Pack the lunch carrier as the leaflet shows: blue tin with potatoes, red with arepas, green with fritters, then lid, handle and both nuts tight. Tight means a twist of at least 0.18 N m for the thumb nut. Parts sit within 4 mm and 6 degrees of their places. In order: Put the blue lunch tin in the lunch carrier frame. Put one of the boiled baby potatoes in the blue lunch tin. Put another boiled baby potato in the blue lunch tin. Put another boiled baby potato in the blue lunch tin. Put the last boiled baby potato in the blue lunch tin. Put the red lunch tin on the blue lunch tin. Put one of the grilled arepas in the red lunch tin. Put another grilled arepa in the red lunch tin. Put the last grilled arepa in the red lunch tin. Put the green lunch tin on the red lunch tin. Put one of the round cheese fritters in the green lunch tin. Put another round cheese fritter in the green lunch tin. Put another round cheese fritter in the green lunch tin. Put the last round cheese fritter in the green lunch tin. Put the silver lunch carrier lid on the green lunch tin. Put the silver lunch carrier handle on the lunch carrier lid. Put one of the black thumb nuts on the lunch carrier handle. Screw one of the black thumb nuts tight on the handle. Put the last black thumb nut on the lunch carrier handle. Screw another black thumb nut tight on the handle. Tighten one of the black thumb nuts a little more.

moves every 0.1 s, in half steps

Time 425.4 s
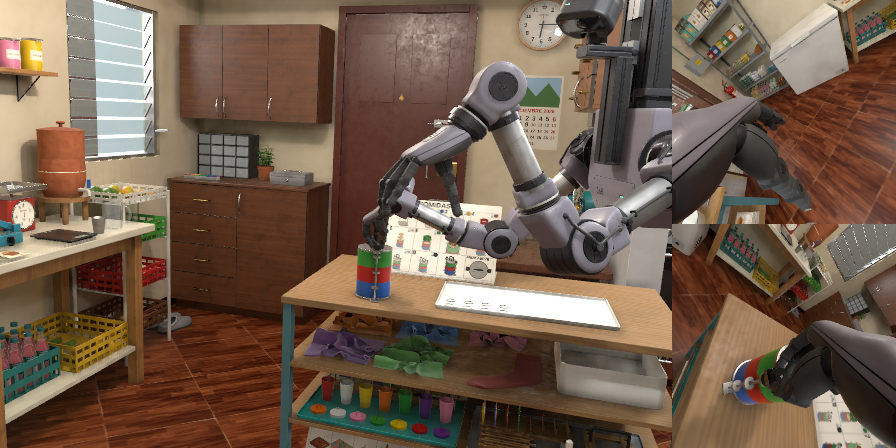C510 R539603710517597519427500568019t515530624i522563625m505564624r488543556l472540551e622588670 L542542493500600500600500502096t515512623i526395624m505394625r484394622l460398603e611558506

R500500500500496500500t500500499
R502500501500488500500t500501500i500501500m500501500
R503502499498450499500t500500499i500501500m500501500
R506500499498408499500t500498500i500503500m500503500
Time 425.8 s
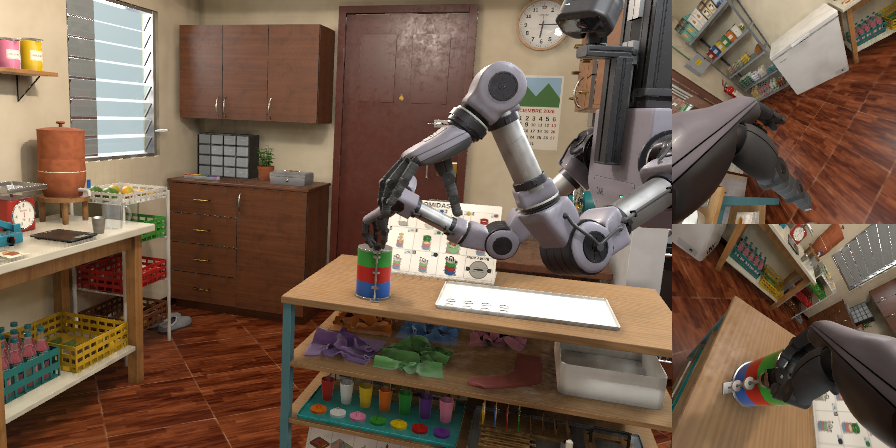C510 R539603710515597521418500557022t515528624i522565625m505565625r488543556l472539552e624590672 L542542493500600500600500502096t515512623i526395624m505394625r484394622l460398603e611558506

R508500498500384500500t500497500i500504500m500504500
R508498498502380501500i500502500m500502500
R507498500499378502500t500498500r500499502l500500501
R508498503497380501500i500501500m500501500r500499505l500499504
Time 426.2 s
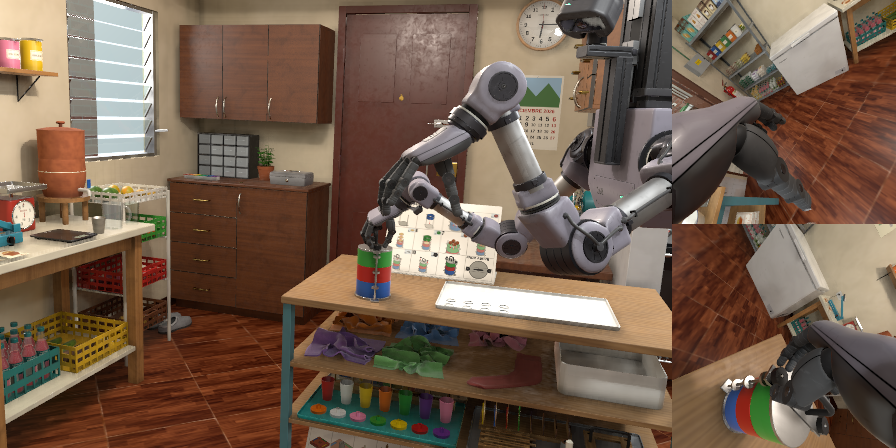C510 R540603710494596526403501475028t515525624i522568625m505568625r488543556l472539552e637590693 L542542493500600500600500502096t515512623i526395624m505394625r484394622l460398603e611558506

R507498505497382501500r500499505l500499505
R504498505496380499500i500502501m500501501r500499505l500499505
R502498508496378499500r500499505l500499504
R500498507497386501500r500499504
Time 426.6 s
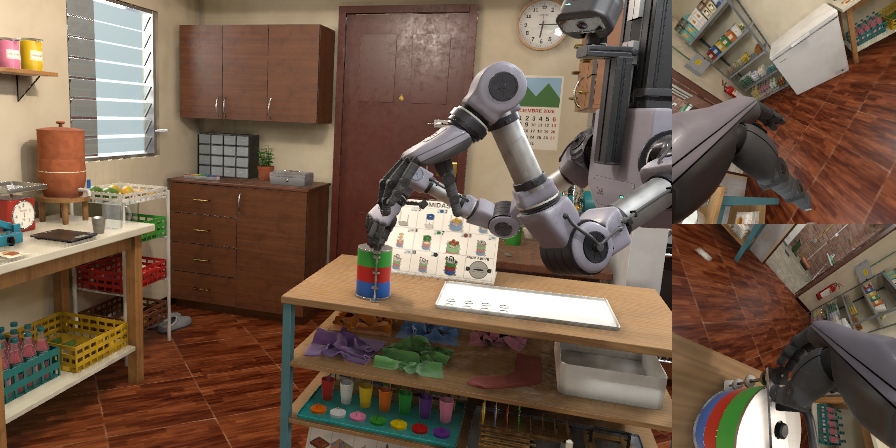C510 R540603711478597513455502411030t515524624i523570626m505570625r489541563l473538558e633578707 L542542493500600500600500502096t515512623i526395624m505394625r484394622l460398603e611558506

R502500501496426502500r500499503
R501498498497470501500
hold
hold
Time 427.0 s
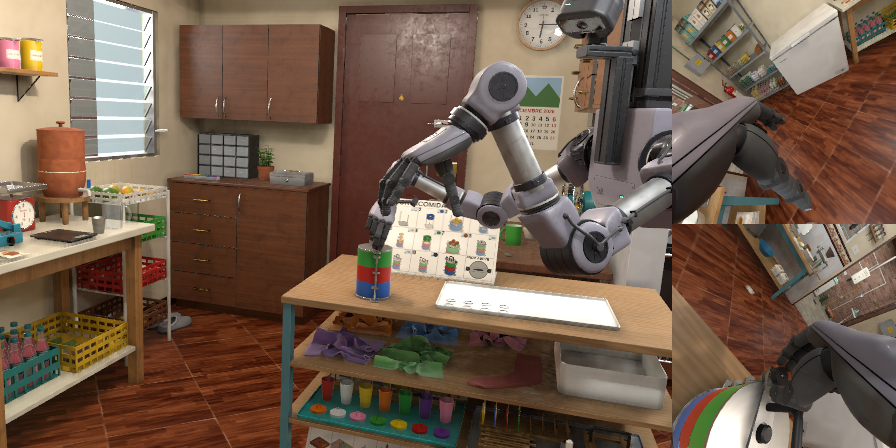C510 R540603711474596504486500401030t515524624i523570626m505569626r489540566l473537559e626572706 L542542493500600500600500502096t515512623i526395624m505394625r484394622l460398603e611558506

Rt500500501i500497500m500498500
R500502500498502499500t500504501i499494500m500494500
Ri499494500
R500500500500504500500t500506500i499494500m500494500
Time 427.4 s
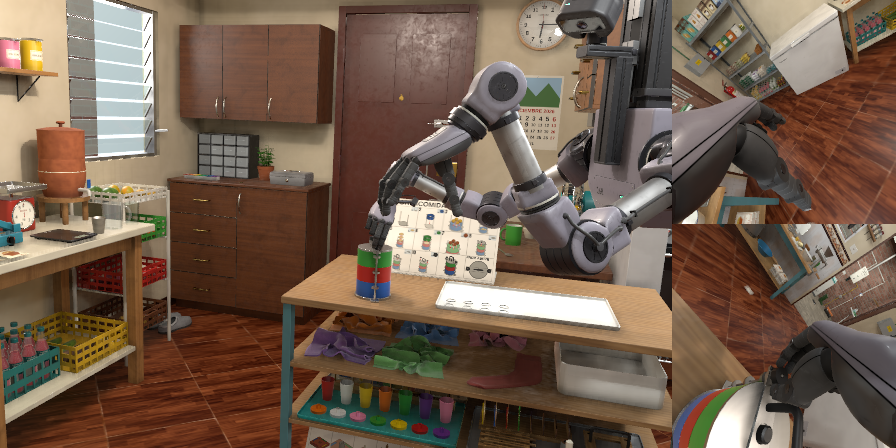C510 R540604710474597503485499401023t515527625i522565626m505565626r489540566l473537559e626572706 L542542493500600500600500502096t515512623i526395624m505394625r484394622l460398603e611558506

Rt500506500i500499500m500499500
R500500500500510500500t501506498i500495498m500497498
R498500499501550498500t502515495i499491497m500492496r500500498l500501498
R499500494501592498500t502521493i499487496m500488495r500500497l500500497
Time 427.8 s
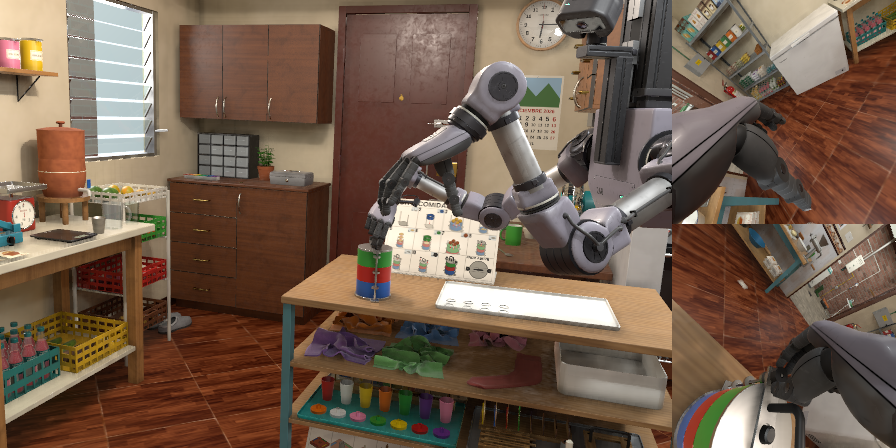C510 R540603710476597508470500405019t515530624i522565626m505564625r489540565l473538559e630575707 L542542493500600500600500502096t515512623i526395624m505394625r484394622l460398603e611558506

R499500494500614500500t502520493i499486496r500500497
R497498493501620503500t503521493r500500497l500500498
R496498495501618503500r500500497l500500498
R495500497501618503500t503520493r500500497l500500498
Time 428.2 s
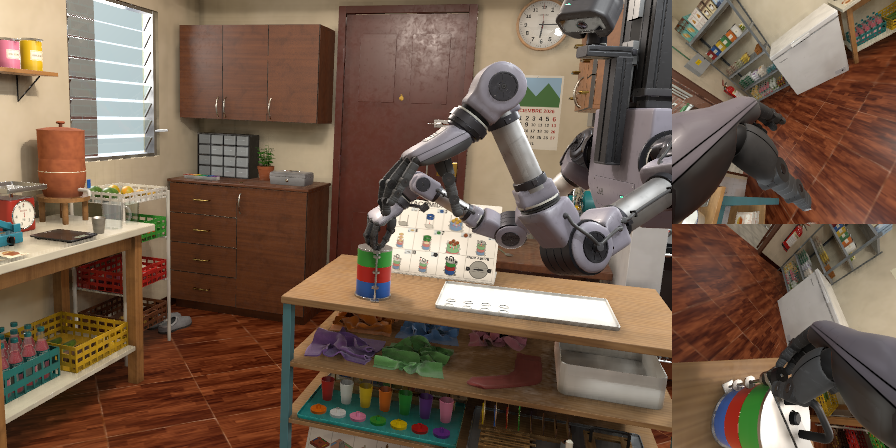C510 R540604710490597523409500458018t514530624i522564626m505563625r489540561l473538555e639588699 L542542493500600500600500502096t515512623i526395624m505394625r484394622l460398603e611558506

R492498497502620501500t503519493m500490496r500501497l500500498
R492498497503620499500t503518494i499487496m500491496r500501497l500501498
R493500500501622498500i499488496l500501498
R493500503501614498500m500492497r500501498l500501498
